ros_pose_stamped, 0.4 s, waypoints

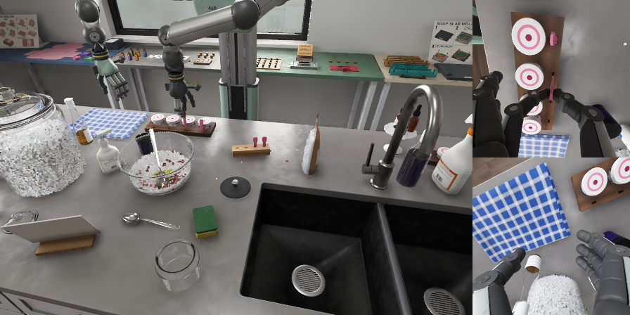R 469 -424 1096, 0 1 -100, 29 96 1, 78, tips 0 -50 145, 23 46 147, 0 46 147, -23 47 147. L 448 -131 1017, 0 1 -100, 100 2 0, 0, tips 0 10 145, 23 -78 145, 0 -7 146, -23 -87 141. Base. Camera 1437 333 1597, -77 -18 -62, -21 98 -3
right_pose: {position: {x: 0.4689, y: -0.4239, z: 1.0960}, orientation: {x: 0.147, y: 0.989, z: 0.003, w: 0.002}}
right_gripper: {position: 0.0782}
right_thumb: {thumb_x: 0.0000, thumb_y: -0.0495, thumb_z: 0.1447}
right_index: {index_x: 0.0230, index_y: 0.0463, index_z: 0.1469}
right_middle: {middle_x: 0.0000, middle_y: 0.0464, middle_z: 0.1466}
right_ring: {ring_x: -0.0230, ring_y: 0.0465, ring_z: 0.1469}
left_pose: {position: {x: 0.4482, y: -0.1312, z: 1.0166}, orientation: {x: -0.701, y: -0.713, z: -0.006, w: 0.003}}
left_gripper: {position: 0.0000}
left_thumb: {thumb_x: 0.0000, thumb_y: 0.0097, thumb_z: 0.1445}
left_index: {index_x: 0.0230, index_y: -0.0785, index_z: 0.1449}
left_middle: {middle_x: 0.0000, middle_y: -0.0071, middle_z: 0.1459}
left_ring: {ring_x: -0.0230, ring_y: -0.0874, ring_z: 0.1410}
base: {forward: 0.0000, left: 0.0000, turn_left: 0.000}

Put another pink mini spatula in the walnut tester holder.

right_pose: {position: {x: 0.4689, y: -0.4236, z: 1.0961}, orientation: {x: 0.147, y: 0.989, z: 0.004, w: 0.001}}
right_gripper: {position: 0.0784}
right_thumb: {thumb_x: 0.0000, thumb_y: -0.0491, thumb_z: 0.1447}
right_index: {index_x: 0.0230, index_y: 0.0460, index_z: 0.1468}
right_middle: {middle_x: 0.0000, middle_y: 0.0468, middle_z: 0.1466}
right_ring: {ring_x: -0.0230, ring_y: 0.0462, ring_z: 0.1467}
left_pose: {position: {x: 0.4476, y: -0.1284, z: 1.0103}, orientation: {x: -0.701, y: -0.713, z: -0.006, w: 0.003}}
left_thumb: {thumb_x: 0.0000, thumb_y: 0.0025, thumb_z: 0.1407}
left_index: {index_x: 0.0230, index_y: -0.0784, index_z: 0.1449}
left_middle: {middle_x: 0.0000, middle_y: 0.0051, middle_z: 0.1403}
left_ring: {ring_x: -0.0230, ring_y: -0.0875, ring_z: 0.1409}
base: {forward: 0.0000, left: -0.0001, turn_left: 0.000}
